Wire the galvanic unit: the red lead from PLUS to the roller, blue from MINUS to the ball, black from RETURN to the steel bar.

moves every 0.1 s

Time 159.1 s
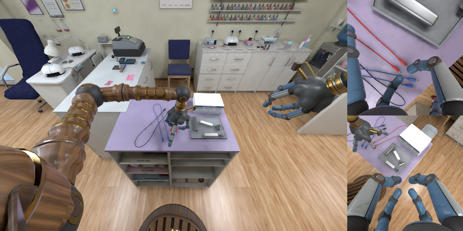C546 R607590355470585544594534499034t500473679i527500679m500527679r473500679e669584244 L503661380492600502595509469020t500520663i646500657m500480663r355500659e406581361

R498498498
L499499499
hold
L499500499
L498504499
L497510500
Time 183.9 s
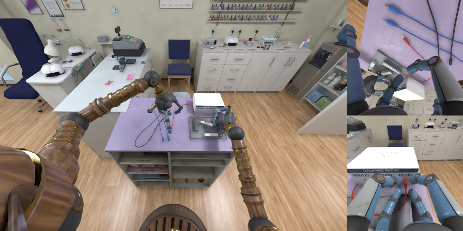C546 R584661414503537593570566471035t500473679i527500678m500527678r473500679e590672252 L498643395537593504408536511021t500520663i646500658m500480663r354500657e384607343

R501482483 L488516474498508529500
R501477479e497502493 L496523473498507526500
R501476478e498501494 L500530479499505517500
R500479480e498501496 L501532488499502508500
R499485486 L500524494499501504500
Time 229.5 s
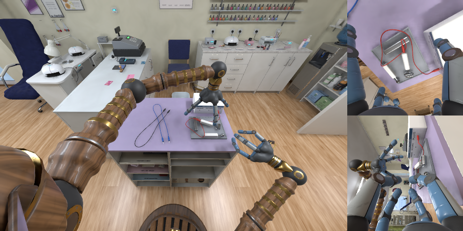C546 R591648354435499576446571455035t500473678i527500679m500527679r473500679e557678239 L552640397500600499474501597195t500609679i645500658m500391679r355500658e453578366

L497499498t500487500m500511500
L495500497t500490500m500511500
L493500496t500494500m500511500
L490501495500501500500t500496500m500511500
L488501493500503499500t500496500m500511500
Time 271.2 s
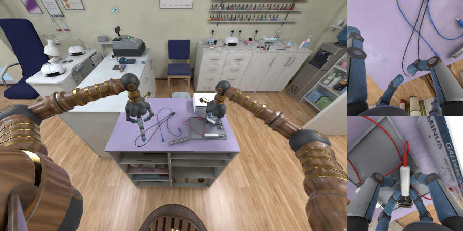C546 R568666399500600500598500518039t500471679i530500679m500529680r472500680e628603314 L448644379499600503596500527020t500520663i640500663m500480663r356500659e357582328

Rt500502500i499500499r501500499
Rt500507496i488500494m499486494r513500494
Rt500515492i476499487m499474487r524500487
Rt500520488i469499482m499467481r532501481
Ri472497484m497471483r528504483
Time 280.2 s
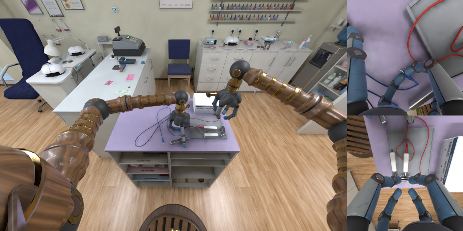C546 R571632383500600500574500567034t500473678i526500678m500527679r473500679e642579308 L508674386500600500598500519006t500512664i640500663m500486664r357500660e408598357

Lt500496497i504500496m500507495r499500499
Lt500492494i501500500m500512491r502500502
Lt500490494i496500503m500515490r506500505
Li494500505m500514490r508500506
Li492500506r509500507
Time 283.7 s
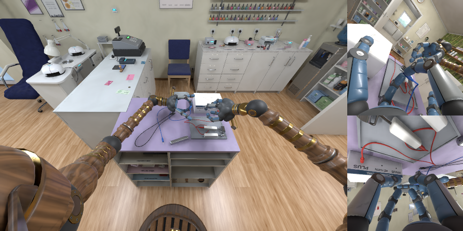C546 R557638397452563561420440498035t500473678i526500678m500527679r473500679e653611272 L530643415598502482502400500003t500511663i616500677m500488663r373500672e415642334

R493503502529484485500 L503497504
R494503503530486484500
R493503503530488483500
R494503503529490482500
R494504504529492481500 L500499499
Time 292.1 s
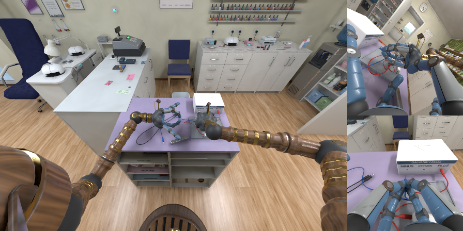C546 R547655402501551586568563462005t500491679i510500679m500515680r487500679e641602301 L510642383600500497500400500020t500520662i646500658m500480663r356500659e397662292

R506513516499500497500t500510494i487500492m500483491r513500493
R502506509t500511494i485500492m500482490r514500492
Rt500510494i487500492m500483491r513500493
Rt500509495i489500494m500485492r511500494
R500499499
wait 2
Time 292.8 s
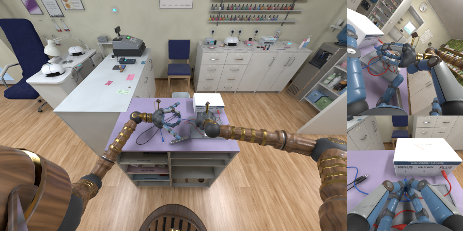C546 R549659407502552585570560462005t500491679i510500679m500516681r487500679e639601304 L510642383600500497500400500020t500520662i646500658m500480663r356500659e397662292

hold
hold
L501500498
hold
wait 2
R500501502501500500500e498506499
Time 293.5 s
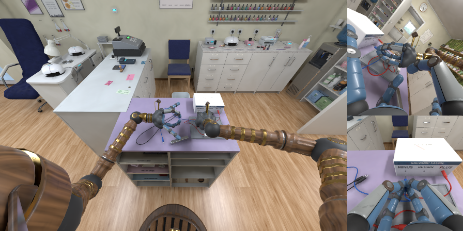C546 R549659408502552586570561462005t500491679i510500679m500516681r487500679e639601304 L510642383600500497500400500020t500520662i646500658m500480663r356500659e397663292

R500504505502500500500 L500499499
R500506508504500500500
R500506510504499500500
R500503507503499500500
R500500503502500500500
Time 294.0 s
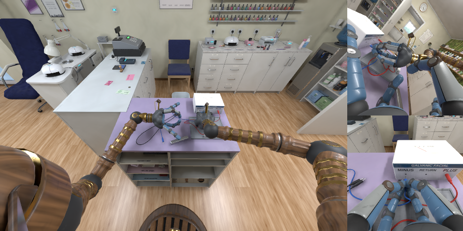C546 R549662412502547588570562465005t500491679i510500679m500516681r487500679e638605303 L510642383600500497500400500020t500520662i646500658m500480663r356500659e397662292

R500499501
R500499500
hold
hold
hold
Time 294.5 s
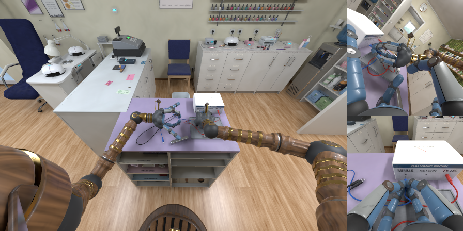C546 R549662413502547588570563465005t500491679i510500679m500516681r487500679e638606303 L510642383600500497500400500020t500520662i646500658m500480663r356500659e397662292

hold
R501499499
hold
hold
hold
hold
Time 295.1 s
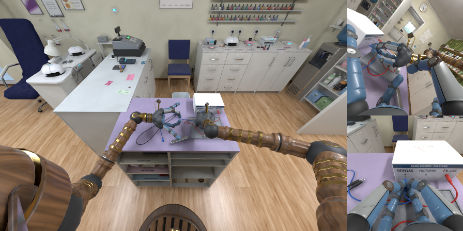C546 R549662413502547588570563465005t500491679i510500679m500516681r487500679e638606303 L510642383600500497500400500020t500520662i646500658m500480663r356500659e397662292

R500499501500501500500
R500500502
hold
R500499501
R500499502
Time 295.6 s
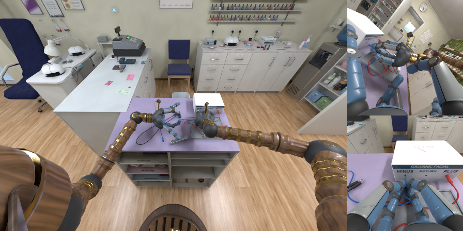C546 R549662414502547588570563465005t500491679i510500679m500516681r487500679e637606304 L510642383600500497500400500020t500520662i646500658m500480663r356500659e397662292

R500499502
R500499502
R500499503
R501499503
R501499502
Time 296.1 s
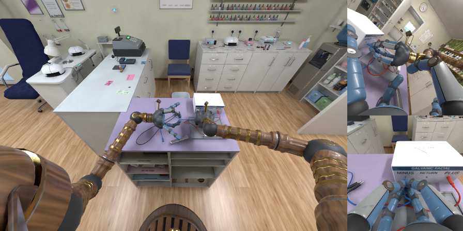C546 R549662416502547588570563465005t500491679i510500679m500516681r487500679e636606305 L510642383600500497500400500020t500520662i646500658m500480663r356500659e397663292

Rt500510494i487500492m500483490r513500492
Rt500511493i485500491m500482489r515500491
Rt500512493m500481489
hold
R501499502
R501499504
R501499506
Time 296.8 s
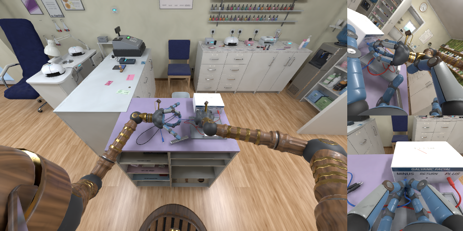C546 R549662417502547588570563465005t500492679i510500679m500516680r487500679e636605305 L510642383600500497500400500020t500520662i646500658m500480663r356500659e397662292

R500499506
R501498506
R501499508
R501499509
R502499509
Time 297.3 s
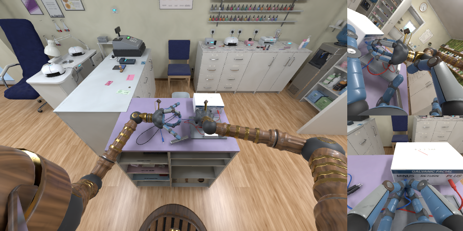C546 R549662419502547588570563465004t500492679i510501679m499516680r487500679e635605307 L510642384600500497500400500020t500520662i646500658m500480663r356500659e397662293

R501499506
hold
R501500505
R501500503
R501500500
R501500498
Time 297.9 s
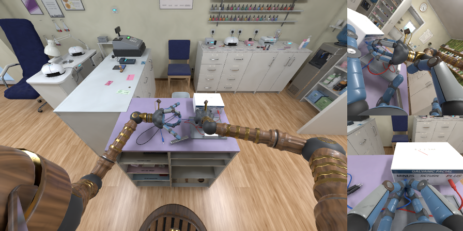C546 R549662418502547588570563465004t500492679i510500679m499516680r487500679e636605306 L510642383600500497500400500020t500520662i646500658m500480663r356500659e397662292

R501499498
R500499498
hold
Rt500508495i489500494m501485492r511500494
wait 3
Rm500486492 L497500497
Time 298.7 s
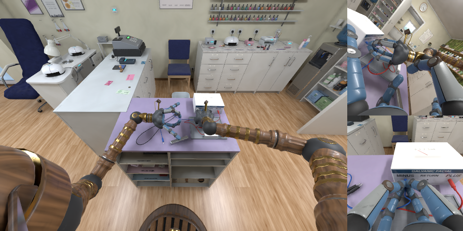C546 R549662418502547588570563465005t500491679i510500679m500516680r487499679e636605306 L510642383600500497500400500020t500520662i646500658m500480663r356500659e397663292

Rt500502497i496500496m500492494r505501496 L494501494500500502500
Rt500490500i508500499m500503497r494501499 L489501490500499509500
Rt500481502i516500500m500511499r487501500 L485502488500497516500
Rt500482501i517500501m500512500r486501501 L484502486500496522500
Rt500491499i511500501 L485501486500496527500
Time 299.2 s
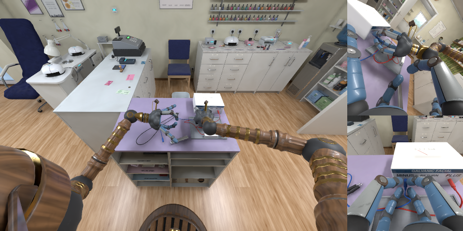C546 R549662418502547588570563465029t500474680i523500678m500523678r477500678e636605306 L504644378598522501522402501020t500520662i646500658m500480663r356500659e385657290

Rt500498499r496500501 L486501487499496530500
Rm500501500 L487501487498496531500e461450537
L487501487498495531500e472449542
L488502487497495530500
R501498498 L488503487496495530500
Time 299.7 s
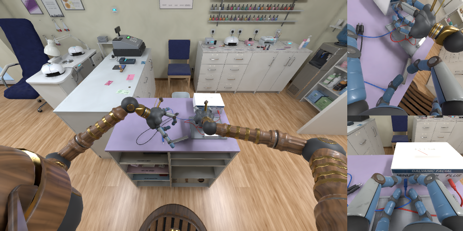C546 R549662418503547588570563465035t500472679i527500679m500527679r473500679e636605306 L495647372569572507571431509021t500520662i646500658m500480663r356500659e366631309

R501496497 L488503487496496530500
R501492494 L489504487495496530500
R500487491 L489505488495495530500
R500479487 L489507487494495530500e531458551
R500473483e508491496 L488511486493496528500e535469543
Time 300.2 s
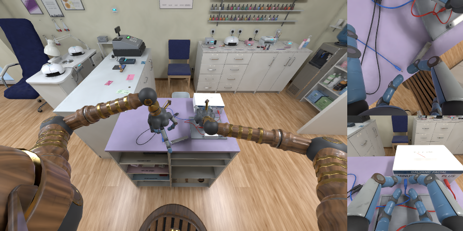C546 R549656414502547588570563465035t500472679i527500679m500527679r473500679e638602305 L486652365519598504596481521021t500520662i646500658m500480663r356500659e374603337

R500472482 L488518487495497519500
R500475484 L489522490498499510500
R499482489 L492519493
R499490494 L497512496
R499496498 L500505499499500500500
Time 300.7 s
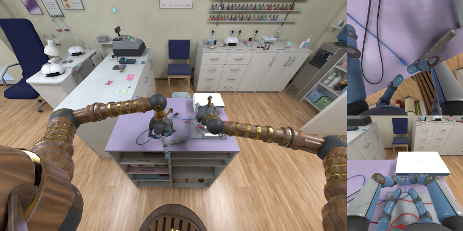C546 R549645407502547588570563465035t500472679i527500679m500527679r473500679e642597303 L481661361500600500597500524021t500520662i646500658m500480663r356500659e379600342

hold
hold
hold
L501506498
L501514498
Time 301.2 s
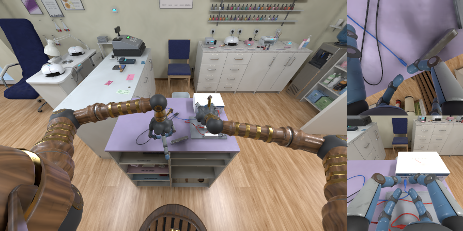C546 R549645407502547588570563465035t500472679i527500679m500527679r473500679e641597303 L481661361500600500597500524021t500520662i646500658m500480663r356500659e379601342

L502519499501501500500
R500499499 L502521499
L501519499
L500514499e502510496
L500508499
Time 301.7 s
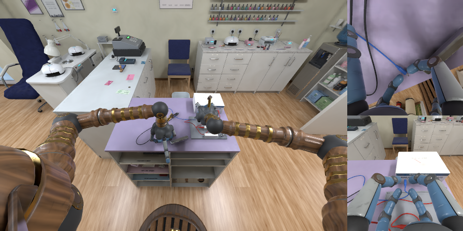C546 R549645407502547588570563465035t500472679i527500679m500527679r473500679e641597303 L482673361500600500597500524021t500520662i646500658m500480663r356500659e380606340

L499504499
hold
hold
Lt500498500m500503500
Lt500496500m500505500
Lt500496501m500505500
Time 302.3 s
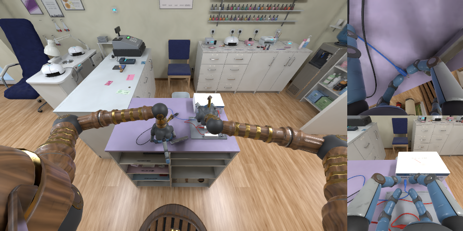C546 R549645407502547588570563465035t500472679i527500679m500527679r473500679e641597303 L481674361500600500597500524017t500518662i646500658m500482663r356500659e379607340

Lt500496501m500505500
Lt500495500m500505500
Lt500495500m500505500
Lt500497500m500502500
Lt500497497i498500501m500505496r499500499
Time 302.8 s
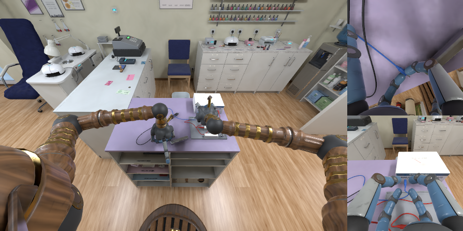C546 R549645407502547588570563465035t500472679i527500679m500527679r473500679e641597303 L481674361500600500597500524006t500513664i646500658m500487664r356500659e379607340

Lt500495494i495500505m500510492r503500502
Lt500492493i492500506m500513489r507500506
Lt500493494i492500506r509500507
Lt500492494i492500506m500512491r507500505
Li492500506r506500504
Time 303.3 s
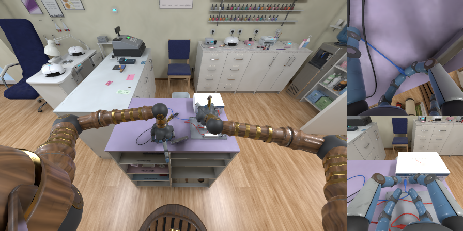C546 R549645407502547588570563465035t500472679i527500679m500527679r473500679e641597303 L481674361500600500597500523004t500512662i639500663m500489662r365500667e379607340

Li492500506r506500504
Li492500506r507500504
hold
Li492500505r505500503
Li492500505r505500503
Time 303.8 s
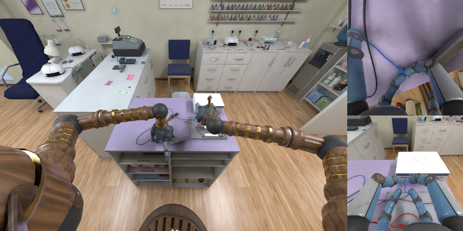C546 R549645407502547588570563465035t500472679i527500679m500527679r473500679e641597303 L481674361500600501597500523004t500512662i637500665m500489662r375500673e379607340

hold
Li492500505
hold
hold
L501499498
L501498498i492500505
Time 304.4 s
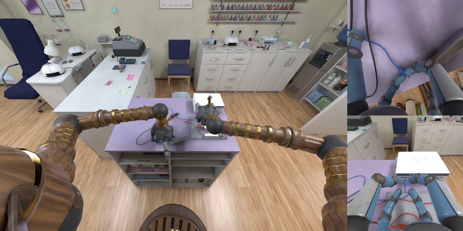C546 R549645407502547588570563465035t500472679i527500679m500527679r473500679e641597303 L482674361500600501597500523004t500512662i633500667m500489662r379500675e380607340

L500494499
L500489499i492500505
L500481499i492500505
L500473500498499500500i491500505
L501465502493494500500i491500504e505476513
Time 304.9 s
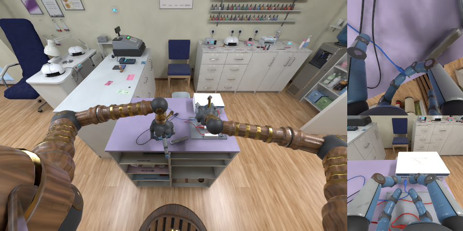C546 R549645407502547588570563465035t500472679i527500679m500527679r473500679e641597303 L482664361500600498597500525004t500512662i621500674m500489662r379500675e379603342

L503461504486489500500i493500503e507468517
L504466506479484500500e512476516
L504474507475479500500e510478513
L506479509474477501500e511486511
R499499498 L507482511474476502500
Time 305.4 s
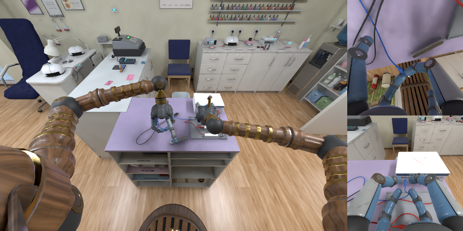C546 R549645407503547588570563465035t500472679i527500679m500527679r473500679e641597303 L484649364506593463584515552004t500512662i616500676m500489662r379500675e384589349

R497499496500500501500 L509487512474476502500
R495498493500501503500 L511491514475476502500
R492498488501502509500 L512494515475475503500
R488498485501503517500 L512496515475475503500
R487497484502505525500 L512498514476476503500
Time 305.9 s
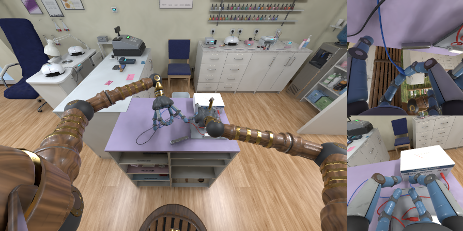C546 R544644402497546589554575463035t500472679i527500679m500527679r473500679e642604299 L492642372531563429549553569004t500512662i616500676m500489662r379500675e391596351

R488497484503506529500e499552464 L512499515476476504500
R488498484504506531500 L512501514476476504500
R488499484505506532500 L513501514476476503500
R488500484506506532500 L512502513475476503500
R487499483507506531500 L512502513475476503500
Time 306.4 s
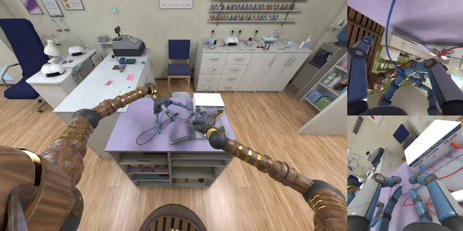C546 R538644395485535592503594465035t500472679i527500679m500527679r473500679e637634277 L499642379559534426518583553004t500512662i616500676m500489662r379500675e394607349

R486499484507506531500e479544458 L512501513475476502500
R487499484508506531500e485528469 L512501513475476501500e494534479
R487500484509506531500e486523474 L513502514475477500500e495536477
R486500484509505530500e481524475 L515501515477479500500e496529479
R486500484508504525500e474528472 L515500514483484500500e500519487
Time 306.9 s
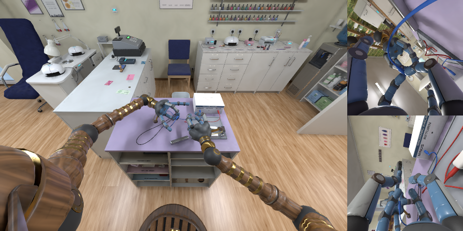C546 R530642386482510598446582481035t500473679i527500679m500527679r473500679e627652258 L507642389586506449500599511004t500512662i616500676m500489662r379500675e391622338

R487500484507504519500e469529471 L515500513489489499500e505511495
R489499487504503511500e477519481 L511500510494493499500e507505500
R493498492502501505500e488509492 L507500506e507502503
R497499496 L504499502
hold
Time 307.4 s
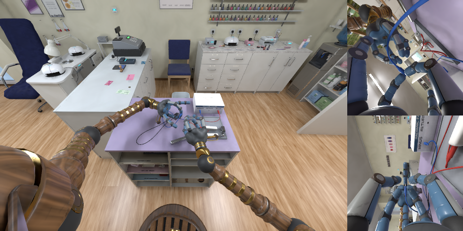C546 R526642381485500599430570489035t500473679i527500679m500527679r473500679e617661249 L513642395591499458500600500004t500512662i616500676m500489662r379500675e393625337

hold
hold
hold
hold
R494500502
R486500506
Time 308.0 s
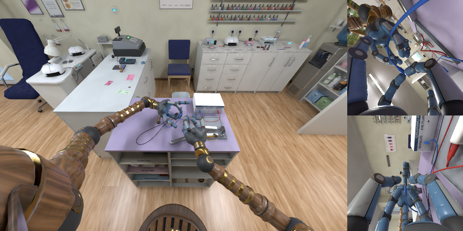C546 R523642382485500599430570489035t500473679i527500679m500527679r473500679e616661250 L513642395591500458500600500004t500512662i616500676m500489662r379500675e392625337

R477500510501499499500
R472500512
R475499510e472512511
R482499506e477509506
R490499503
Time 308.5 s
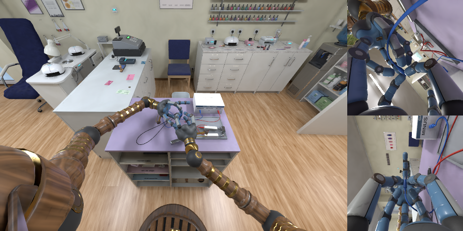C546 R511642388484500599431571489035t500473679i527500679m500527679r473500679e603667256 L513642395591500458500600500004t500512662i616500676m500489662r379500675e393625337

R495499501
hold
hold
Rt500503500i498500500m500498500r503500500
Rt500505500i496500500m500496500r505500500
Rt500506500i496500500m500496500r505500500
